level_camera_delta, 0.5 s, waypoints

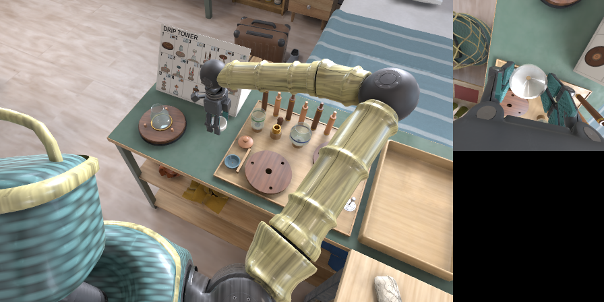R -52 874 694, 0 100 -1, 41 1 91, 62. Camera 1065, -2 84 55, 100 2 0

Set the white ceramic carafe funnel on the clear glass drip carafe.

R330464588501500500490
